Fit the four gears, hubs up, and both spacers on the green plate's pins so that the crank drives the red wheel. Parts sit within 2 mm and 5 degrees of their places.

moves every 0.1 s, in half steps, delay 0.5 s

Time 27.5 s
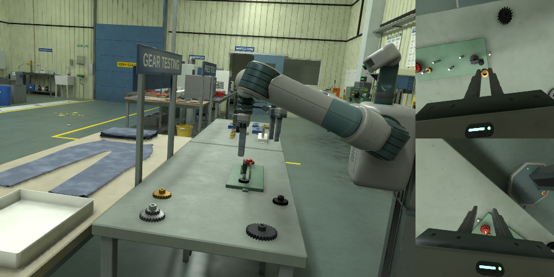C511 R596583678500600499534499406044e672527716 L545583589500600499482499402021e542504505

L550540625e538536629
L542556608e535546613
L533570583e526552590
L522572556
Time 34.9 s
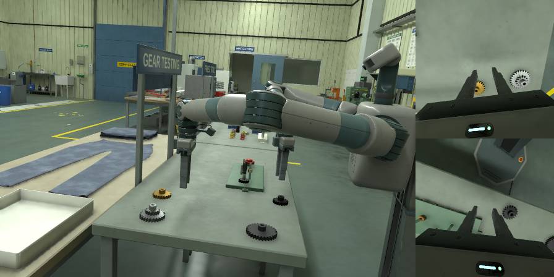C511 R583603570500600500501500400044e585519653 L485603527501600501488501401044e541524464

R497506456 L457508438
R501504470 L471506457
R502504480 L481506470
R503504488 L490504483
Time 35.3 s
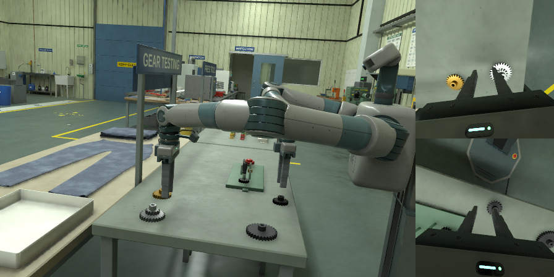C511 R582605555501600501498501400044e579520638 L472605510501600501489501401044e542527461

hold
L500498498
hold
hold
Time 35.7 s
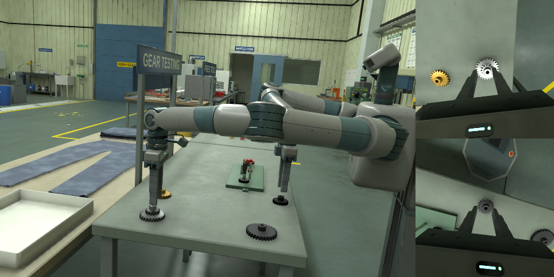C511 R581606549500600500497500400044e578521631 L466607501500600501489501401044e541530461

hold
hold
hold
R502498504 L505496506
R503500506
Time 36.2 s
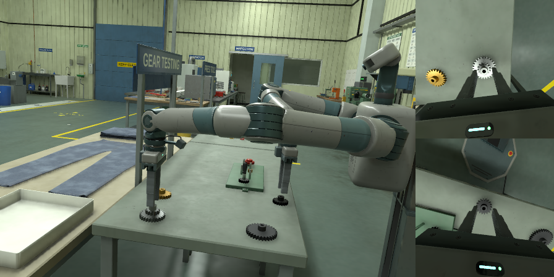C511 R581607548500600500497500400044e577522631 L465607500500600500489500401044e541530461

hold
hold
R502498502
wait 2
R502510502
R500524502e498512496
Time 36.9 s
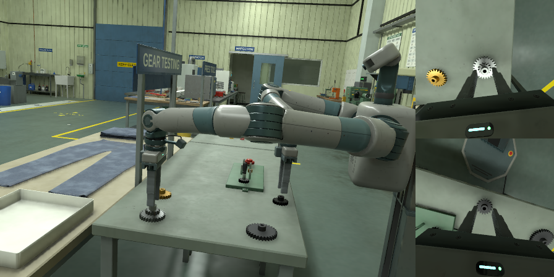C511 R581607549500600500497500400044e578522631 L465607501500600500489500401044e541530462

R500538502
R500542500
R500538502
R502530500
R502518500
hold
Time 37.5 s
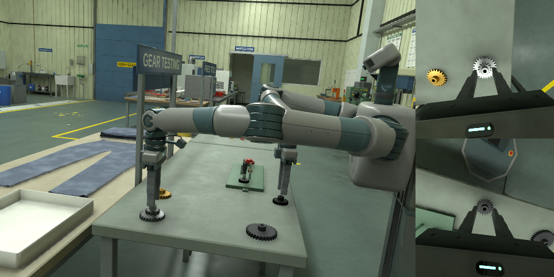C511 R581610549500600500497500400044e577523631 L465607501500600500489500401044e541530462

hold
R502500502
hold
hold
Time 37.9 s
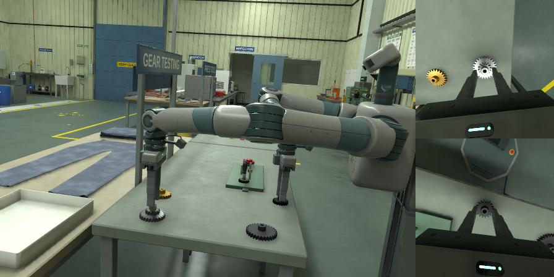C511 R580615549500600500497500400044e577526630 L465607501500600500489500401044e541530462

R502498502500502500460
R502498502500502500460
R502498502500500500464
hold
R502494502
R502488502
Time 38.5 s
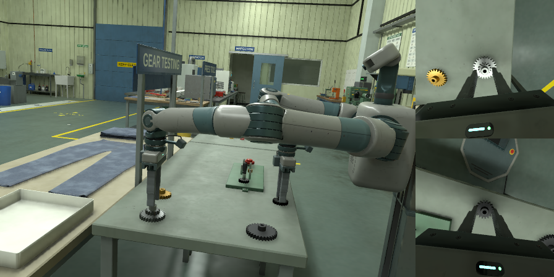C511 R580616549500600500497500400044e577527630 L465607501500600500489500401044e541530462

R501472508
R500454518
R492440541
R486430574500502500500
R479434603
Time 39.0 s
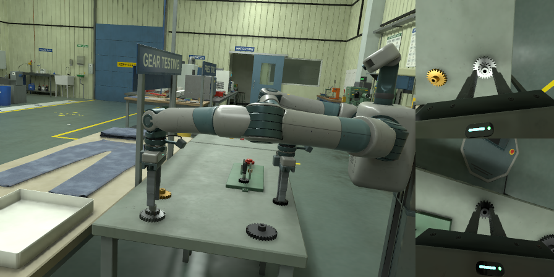C511 R580616549500600500497500400024e577527630 L465607501500600500489500401044e541530462

R473442622
R472452632
R471462636500502500500
R471468638e565492620
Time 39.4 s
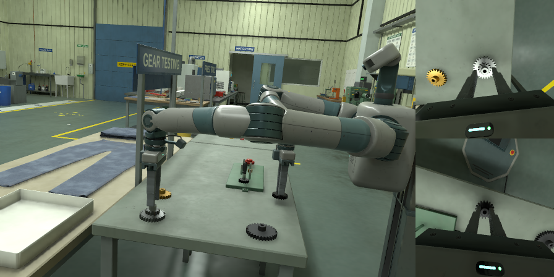C511 R579608554500600500497500400024e579522637 L465607501500600500489500401044e541530462

R469472640e571496617
R469476642e572502607
R469482642500502500500e576506602
R469486642
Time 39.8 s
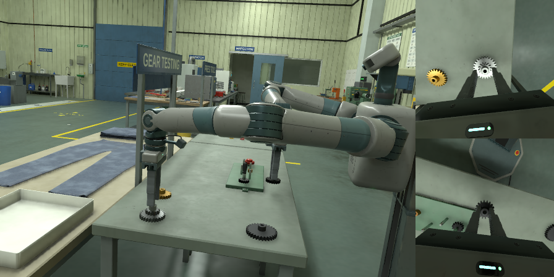C511 R575601571500600500496500400024e585519651 L465607501500600500489500401044e541530462

R469488642
R469490642502502500500
R469492642
R469496640
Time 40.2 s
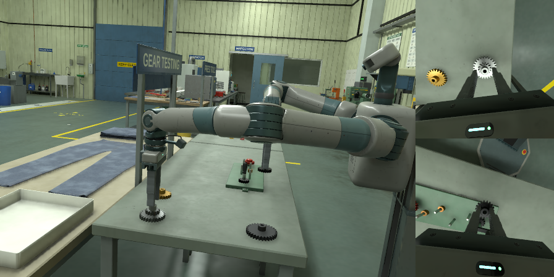C511 R569596595500600499495499400024e599518675 L465607501500600500489500401044e541530461

R469498642e565518557
R473502634500502502500e557512546
R475506619
R480508597
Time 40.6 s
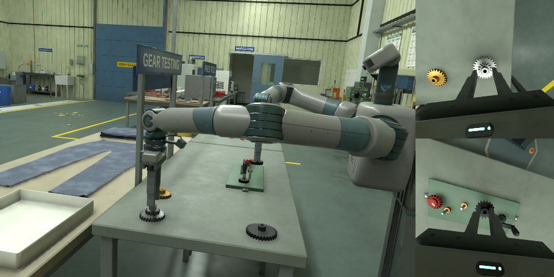C511 R563595618501600499494499400024e611520688 L465607501500600500489500401044e541530461

R486508572
R491510549
R495510531
R498508516
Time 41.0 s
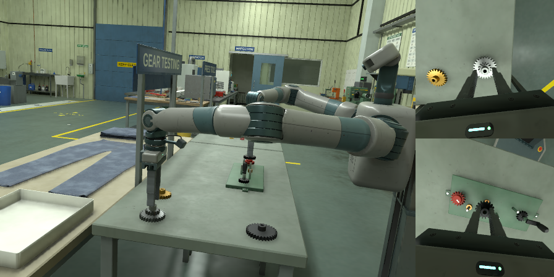C511 R559596639500600499493499400024e621522697 L465607501500600500489500401044e541530461

hold
hold
hold
hold
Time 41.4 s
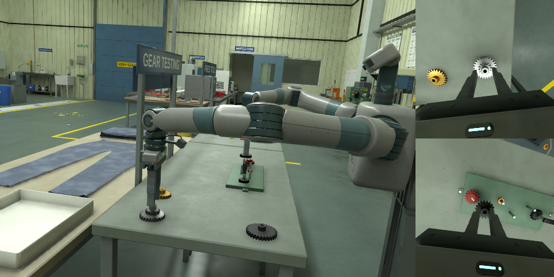C511 R556598649500600500493500400024e625525700 L465607501500600500489500401044e541530461

hold
hold
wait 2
R500500496500502500500 L502504500
L502512500
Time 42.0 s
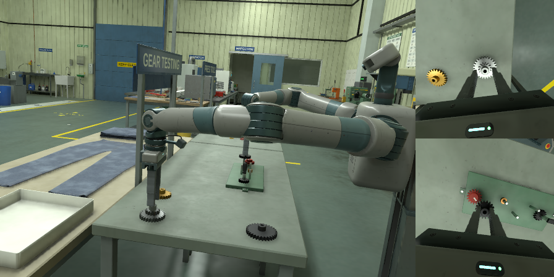C511 R556598650500600500493500400024e625525700 L465607501500600500489500401044e541530461

R498504496 L502520500
R500506498 L502524498
R502512500 L504522500
R502518500 L504516500500500500500
R504524500 L504508500
R504528500
R504528498
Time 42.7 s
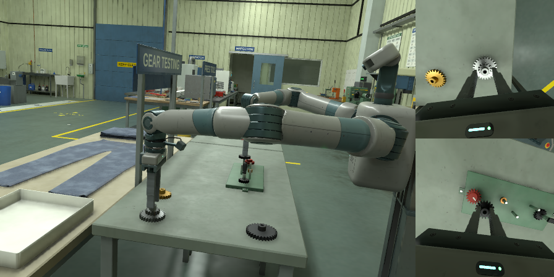C511 R555599649500600500492500400024e624526700 L465610501500600500489500401044e541532462

R504524500
R504520500
R504516498
R504512498
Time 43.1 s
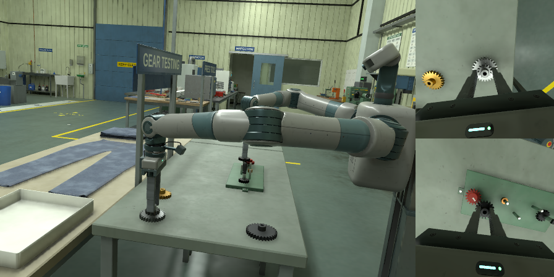C511 R555603649500600500492500400024e624527700 L465612501500600500489500401044e541533462

R504510498
hold
hold
hold
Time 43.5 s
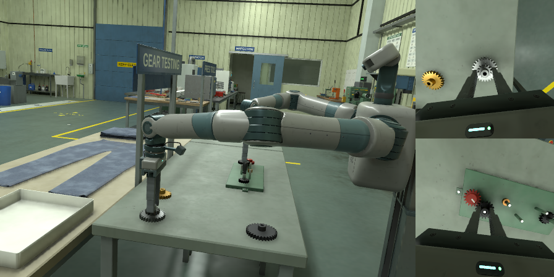C511 R555607649500600500492500400024e624530700 L465612501500600500489500401044e541533462

hold
L502498500
hold
L502498498
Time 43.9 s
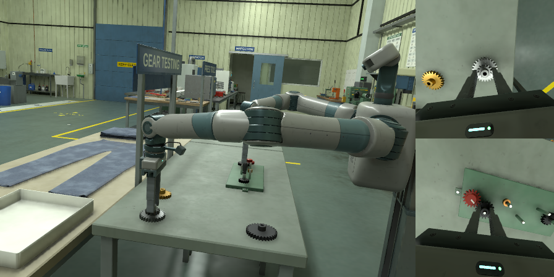C511 R555608649500600500492500400024e624530700 L465612501500600500489500401044e541533462

hold
hold
L504498500
hold
hold
R502496500500500500500
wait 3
R502498500500500500520 L502498500500500500460
L502498500500500500460
L502498500500500500461
hold
hold
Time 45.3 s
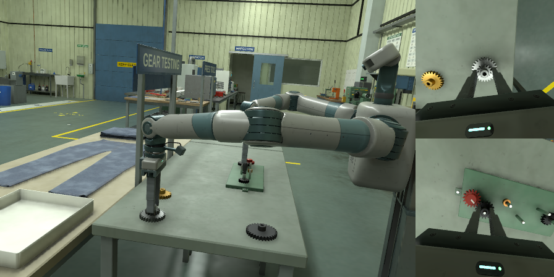C511 R555608649500600500492500400024e624530700 L465612501500600500489500401044e541533462

R502492500 L504492500
R504482500 L504484502
R502470500 L509466509
R502462502 L517446522
R497458512 L533432545
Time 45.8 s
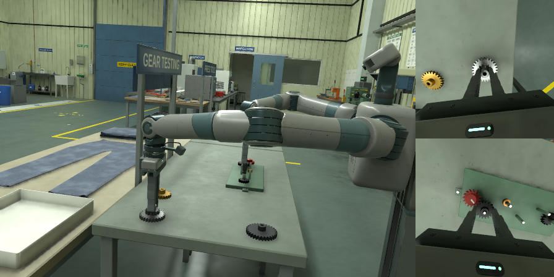C511 R555608649500600500492500400044e623530700 L465612501500600500489500401025e541533462

R489458525 L547426565
R480458538 L564434584
R473458549 L571440597
R470458554 L578450606e497466525
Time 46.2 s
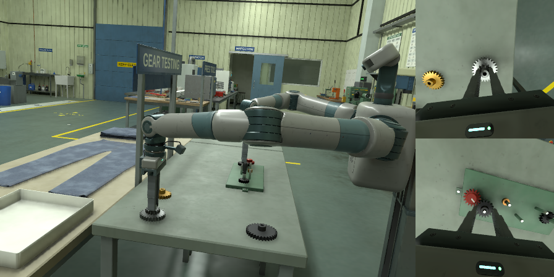C511 R555605649500600500492500400044e624529700 L466610502500600500489500401025e541532461

R470458556 L583456612e494466535
R470458554 L585460615e492468541
R472460553 L585464617e491474547
R471462551 L585468617e490472555
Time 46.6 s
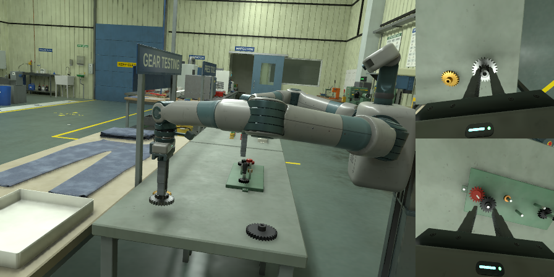C511 R552598654500600500492500400044e624527700 L474600513500600500489500401025e542526461

R473464549 L585470617
R473466547 L587474617
R473468547 L588474619
R475472545 L588476619
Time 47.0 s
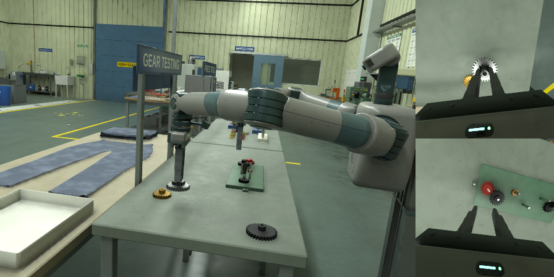C511 R547592663500600500492500400044e624524700 L486594531500600500489500401025e542520465

R475474545 L588478619e491480585
R475478543 L587480617e494480589
R476482541 L587482617e496480595
R480488536 L587484617e499482601
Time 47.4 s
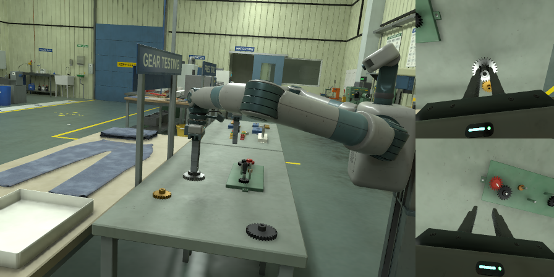C511 R542587671500600500492500400044e623523699 L499591550500600500489500401025e540516474

R483492530 L587484617e501484604
R487496524 L587486617e504488608
R490500517 L587488617e508490612
R495502509 L587492617e513494615
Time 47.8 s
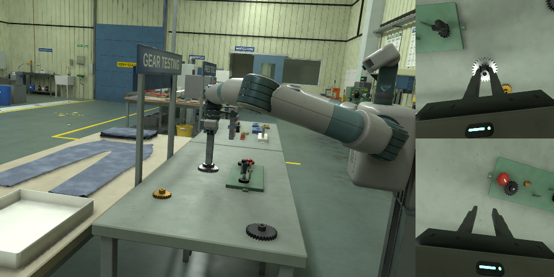C511 R538584678500600500492500400044e621522697 L513588569500600500489500401025e539512487

L587496617e517498617
L587500617e521502618
L585506615e525506620
L580514606e526512610
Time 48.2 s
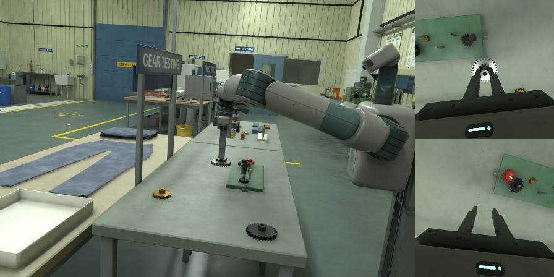C511 R535583682500600500492500400044e620522696 L526587587500600500489500401025e540509504

L568520591e525518598
L552524567e518524574
L535526544e514520555
L523524526
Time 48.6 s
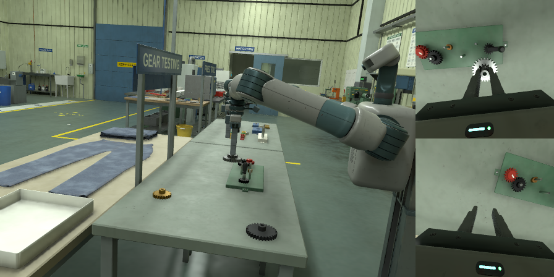C511 R535584683500600500492500400044e619522696 L538587604500600499489499401025e542509517

L513518513
R502496498 L506510503
hold
hold
